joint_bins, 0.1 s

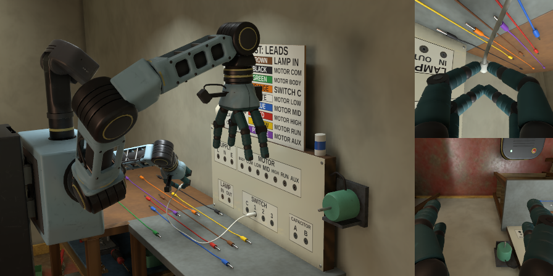R joints 18 136 4 93 -42 108 95, 320 -419 444, 0 0 -100, 0 100 0, 112, tips 19 -66 131, 19 66 131, -19 66 131, -19 -66 131. L joints 46 51 -51 119 16 -109 -3, 522 324 155, 52 55 -65, -72 69 0, 6, tips 18 11 131, 19 -11 131, -19 -5 129, -19 6 129. Torso joints 685. Base. Camera -242 -1355 691, 45 87 -20, 88 -47 -3

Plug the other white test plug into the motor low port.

128 128 128 128 128 128 128 255 128 128 128 128 128 128 128 128 128 128 128 128 135 120 127 127 131 131 118 0 128 128 128 128 128 128 128 128 128 128 128 128 128 128 128 128
